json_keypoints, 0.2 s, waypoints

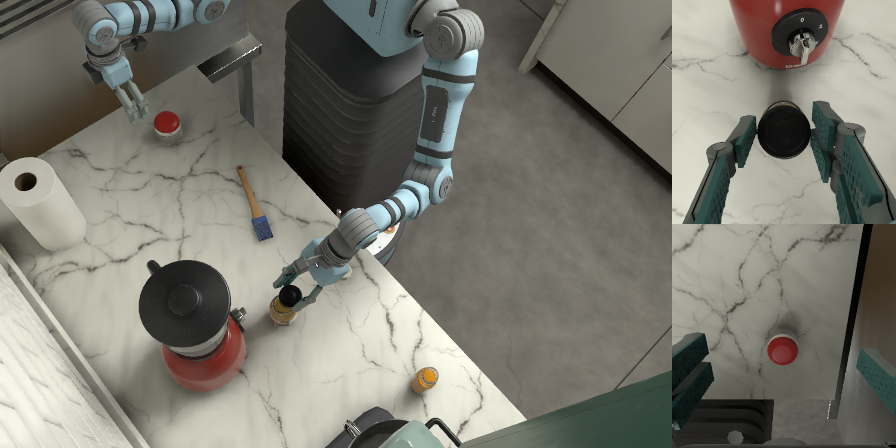R 553 -212 216, 0 0 -100, 0 -100 0, 120. L 531 335 128, 56 -12 -82, -20 -98 1, 49. Camera 817 621 1363, -34 -25 -91, -75 66 9
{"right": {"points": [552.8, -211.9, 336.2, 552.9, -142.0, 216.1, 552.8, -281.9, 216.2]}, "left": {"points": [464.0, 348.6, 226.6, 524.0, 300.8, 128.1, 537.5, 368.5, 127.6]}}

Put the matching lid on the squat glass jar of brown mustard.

{"right": {"points": [552.3, -211.8, 336.5, 552.2, -141.9, 216.5, 552.2, -281.9, 216.5]}, "left": {"points": [476.1, 346.1, 214.9, 538.1, 303.8, 116.6, 549.4, 362.2, 116.6]}}
